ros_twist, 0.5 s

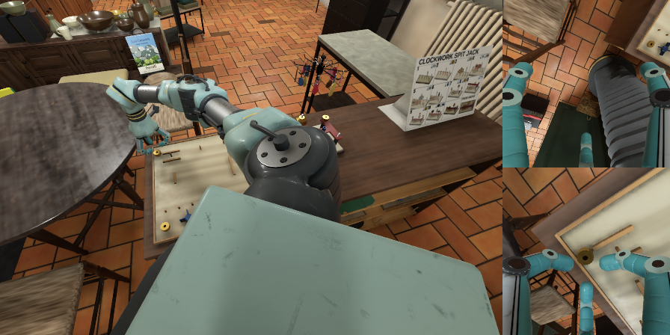R 586 -464 58, 0 0 -100, -90 44 1, 37, tips 0 -26 132, 23 13 133, -23 13 132. L 488 57 375, 0 0 -100, 0 -100 0, 142, tips 0 82 147, 71 -41 147, -71 -41 147. Base. Head -71 53. Camera 52 -71 653, 19 -57 -80, -95 -33 0

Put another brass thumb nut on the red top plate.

right_twist: {linear: {x: 0.003, y: 0.001, z: -0.006}, angular: {x: 0.00, y: 0.00, z: 0.03}}
right_gripper: {position: 0.037}
right_thumb: {thumb_x: 0.000, thumb_y: 0.000, thumb_z: 0.000}
right_index: {index_x: 0.000, index_y: 0.000, index_z: 0.000}
right_middle: {middle_x: 0.000, middle_y: 0.000, middle_z: 0.000}
left_twist: {linear: {x: 0.000, y: 0.000, z: 0.000}, angular: {x: 0.00, y: 0.00, z: 0.00}}
left_gripper: {position: 0.142}
left_thumb: {thumb_x: 0.000, thumb_y: 0.000, thumb_z: 0.000}
left_index: {index_x: 0.000, index_y: 0.000, index_z: 0.000}
left_middle: {middle_x: 0.000, middle_y: 0.000, middle_z: 0.000}
cmd_vel: {linear: {x: 0.000, y: 0.000}, angular: {z: 0.000}}
head: {pan: 0.00, tilt: 0.00}
